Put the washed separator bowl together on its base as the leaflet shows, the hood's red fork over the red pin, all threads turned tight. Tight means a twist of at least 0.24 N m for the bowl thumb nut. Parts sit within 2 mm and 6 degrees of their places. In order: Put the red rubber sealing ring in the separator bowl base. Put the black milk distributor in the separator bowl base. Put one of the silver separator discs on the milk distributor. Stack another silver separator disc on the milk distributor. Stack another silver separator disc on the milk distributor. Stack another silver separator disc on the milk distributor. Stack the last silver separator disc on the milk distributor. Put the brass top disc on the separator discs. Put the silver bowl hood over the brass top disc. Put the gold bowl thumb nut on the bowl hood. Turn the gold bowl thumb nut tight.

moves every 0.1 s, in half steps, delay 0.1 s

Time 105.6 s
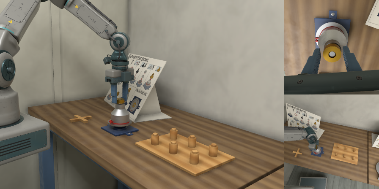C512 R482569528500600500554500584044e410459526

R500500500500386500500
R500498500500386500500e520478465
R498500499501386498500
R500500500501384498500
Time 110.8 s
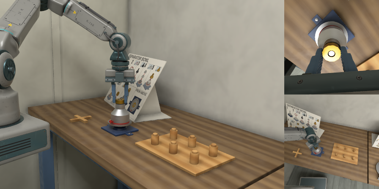C512 R483570528501600499598499481034e404470538

R497500503501548503500e492520516
hold
hold
hold
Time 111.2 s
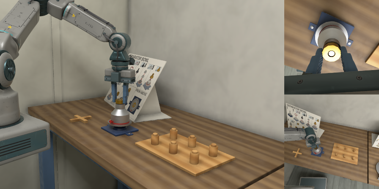C512 R483570528501600499592499460034e403473540

R497498503502500501510
hold
hold
R500502500499498502500
R502502501499474502500
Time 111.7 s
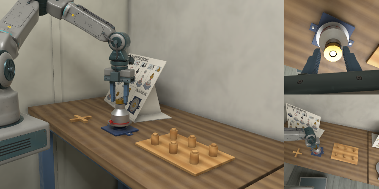C512 R482569528501600500592499460044e403473540

R500500500500432500500
R501500498501400498500
R499500497501388498500e517462466
R500500500500386500500
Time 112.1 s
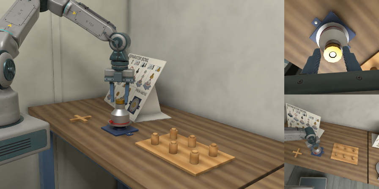C512 R482570528500600500600500509044e406466534

R500500500500384500500
R500500500500384500500
R500500500501386498500e519470462
R500498500501386498500
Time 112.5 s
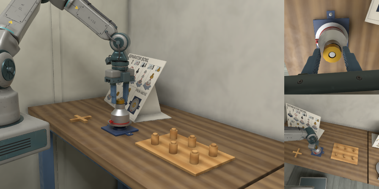C512 R482570528500600500562500578044e410459526

R500500500500386500500
R501498498500386500500
R500500500500386500500
R500500500501386498500e519482467
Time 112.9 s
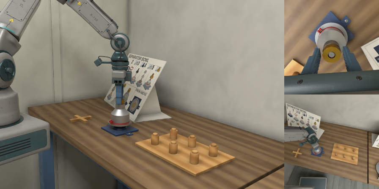C512 R482570528500600500487500599044e415454518

R500500500501386498500
R500500500498386499500
R501500498498386499500
R500500500500386500500
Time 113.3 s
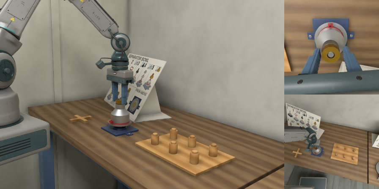C512 R482570529500600500419500559044e420451511

R498500499500386500500
R500498500501386498500e517490472
R500500500500386500500
R500500500500386500500
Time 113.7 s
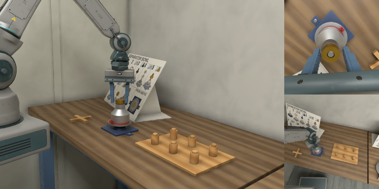C512 R482570529500600500401500483044e423449505

R501500498500386500500
R500500500500386500500
R500500500500386500500
R500500500500386500500
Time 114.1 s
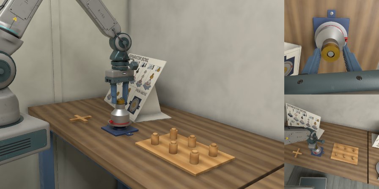C512 R482570529500600500444500417044e428448499

R500500500500386500500e513498477
R500500500500410500500
R499500502500452500500
hold
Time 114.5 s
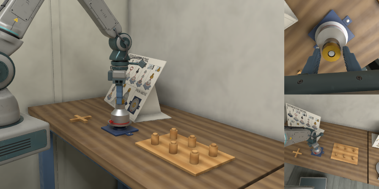C512 R482570529500600500510500401044e430448495

hold
R500500500500500500483
hold
hold
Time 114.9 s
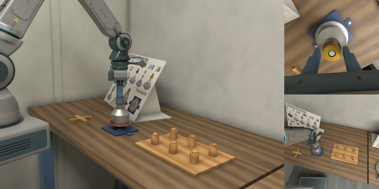C512 R482570529500600500513500401034e430448495

hold
R500500500500526500492
R500500500500568500500
R500500500500600500500
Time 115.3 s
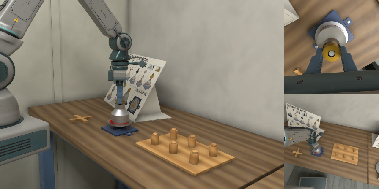C512 R482570529500600500492500400034e429448496

R500500500500612500500e481502529
R500500500500614500500
R501500498500616500500
R499500497500616500500
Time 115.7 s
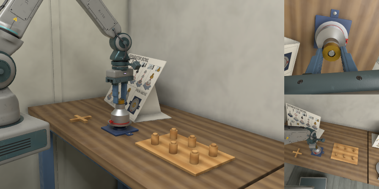C512 R482570529500600500423499436034e426448502

R499500497500614500500e479506528
R499500497500614500500
R497500497500614500500
R497500497500614500500e477510532
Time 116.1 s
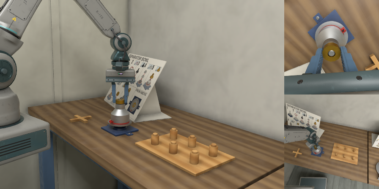C512 R483570529500600500401500511034e422450508

R497500497500614500500
R497500497500616500500
R495500496499616502500
R494500498499614502500e475518538
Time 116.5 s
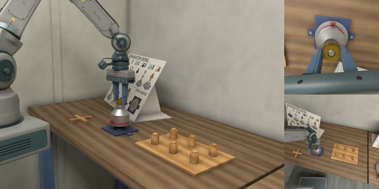C512 R483570529501600500439500580034e418452514

R494500498501614503500
R494500498501614503500
R494500500501614503500e476524540
R494500500501614503500
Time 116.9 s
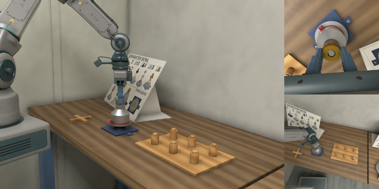C512 R483570528501600500505500600034e414455520

R494500500501614503500
R494500500501614503500
R493500502501614503500e478534541
R495500502501616503500
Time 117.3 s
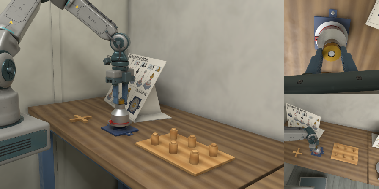C512 R483570528501600500582500558034e408463530

R495500502501614503500
R495500502501614503500e481540538
R497500503501614503500
R497500503501590503500
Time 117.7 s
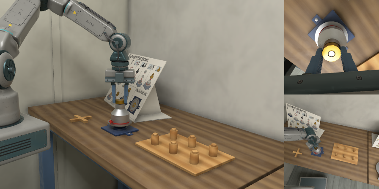C512 R483570528501600500598499481034e404471538

R497500503501548503500
hold
hold
hold
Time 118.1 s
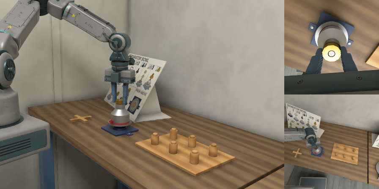C512 R483570528501600499592499460034e403473539

R497500503501498503510
hold
hold
R500500500
R500500500500476500500
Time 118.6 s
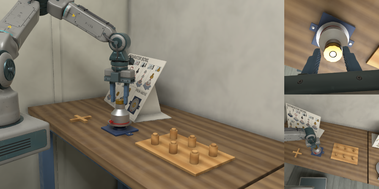C512 R482570528500600500592500461044e403473539

R500500500500434500500e508480484
R501500498501400498500
R501500498501386498500
R500500500500386500500e518462464
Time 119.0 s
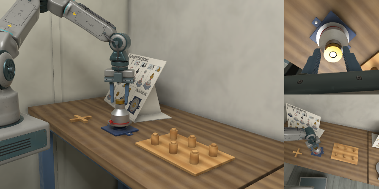C512 R482570528500600500600500509044e406466534

R500500500500386500500
R500500500500386500500
R501500498501386498500e521468461
R500500500501386498500
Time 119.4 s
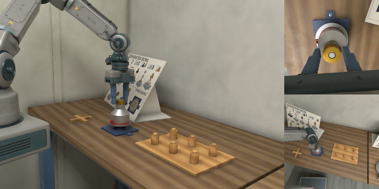C512 R482570528500600500570500571044e409461528

R500500500501386498500
R500498500500386500500
R501498498500386500500e522480465
R500500500498384499500
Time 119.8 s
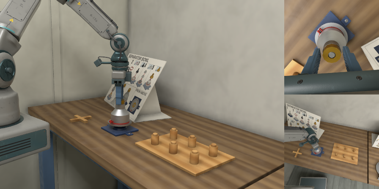C512 R482570528500600500487500599044e415454518

R500500500499386497500
R500500500501386498500
R500500500500386500500
R500500500500386500500
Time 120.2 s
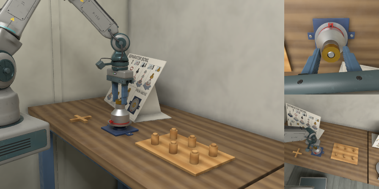C512 R482570529500600500419500559044e420451511

R500500500500386500500e519490473
R501500498500386500500
R500500500500386500500
R500500500500386500500
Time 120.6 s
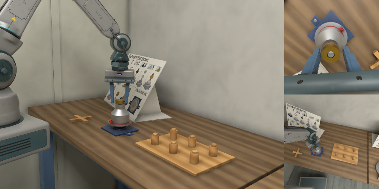C512 R482570529500600500400500493044e423450507

R500498500501386498500
R500500500501386498500
R500500500500386500500e515496478
R500500500498386499500
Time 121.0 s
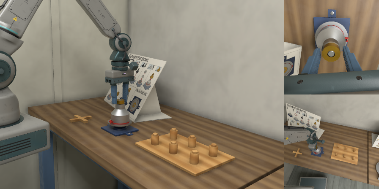C512 R482570529500600500444500417044e428448499

R500500500498386499500
R500500500500410500500
R500500500500452500500
hold
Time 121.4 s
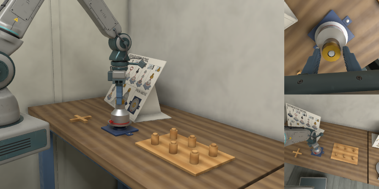C512 R482570529500600500510500401044e430448496

hold
R501500498502502501483
hold
R500500500500500500500
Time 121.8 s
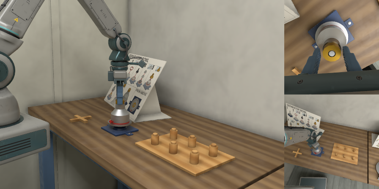C512 R482570529500600500512500401034e430448495

hold
R500500500500524500500
R500500500500568500492
R500500500500602500500
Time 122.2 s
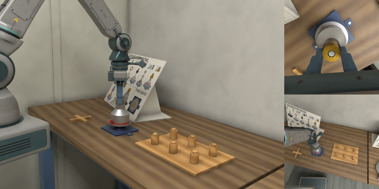C512 R482570529500600500501500400034e430448496

R500500500500614500500e479504528
R500500500500616500500
R501500498502616501500
R499500497502616501500e481506529
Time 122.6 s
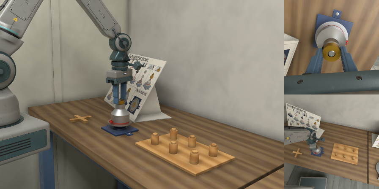C512 R482570529500600500429500429034e426449502

R499500497500614500500
R499500497500614500500
R497500497500616500500
R497500497499616502500
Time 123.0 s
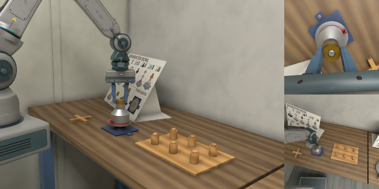C512 R483570529500600500400500502034e422450508

R497500497499616502500e478512536
R497500497501616503500
R494500498501616503500
R494500498501616503500e475518538
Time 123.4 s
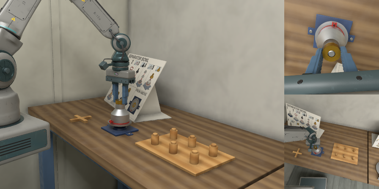C512 R483570529501600500426500567034e418452513

R494500498501616503500
R494500498501614503500
R494500500501614503500
R494500500501616503500e476528540
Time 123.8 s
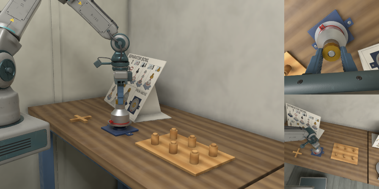C512 R483570528501600500508500600034e413457523

R494500500501616503500
R494500500501616503500
R495500502503616503500e479534539
R495500502501592503500
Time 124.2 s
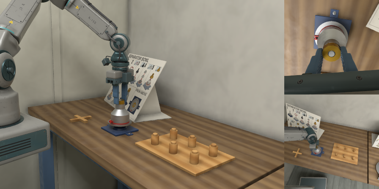C512 R483570528501600499578500563034e408464531

R495500502501548503500
hold
hold
R496500500500502500517
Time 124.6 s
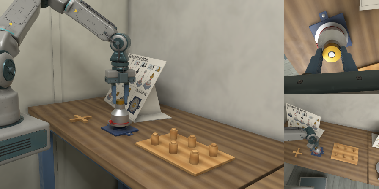C512 R483570528500600500593500537035e407466533

hold
hold
hold
R501498498500500500518
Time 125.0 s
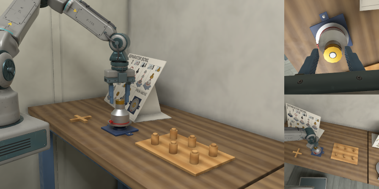C512 R482570528500600500593500536052e406465533

R501482498
R499460497
R495436496507500492500
R490424492513500483500
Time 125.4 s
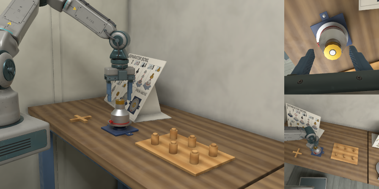C512 R482567528500600500593500536070e405464532

R483430487518500475500e436434433
R480446486521500472500e433436421
R478458485522500470500e438436408
R480462484522500470500e449442402
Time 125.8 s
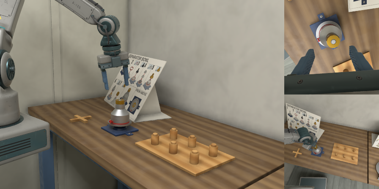C512 R479552526518597514591478534070e391448513

R483468487517500477500e463456416
R488480491512502485500e476472438
R495490496505502491500
hold
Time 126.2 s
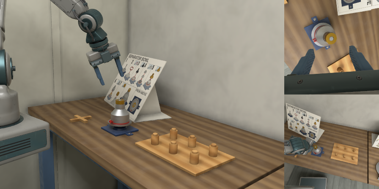C512 R476546523533591524587461530070e385441500

hold
hold
hold
hold
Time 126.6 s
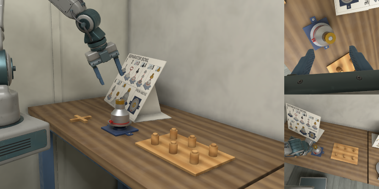C512 R476546523534591524586460530070e385441500

hold
hold
hold
hold
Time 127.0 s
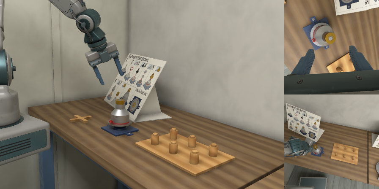C512 R476546523534591524586460530070e385441500

hold
hold
hold
hold
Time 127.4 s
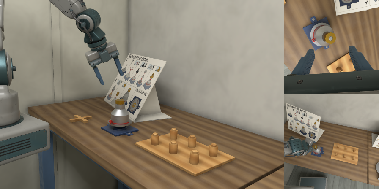C512 R476546523534591524586460530070e385441500

done
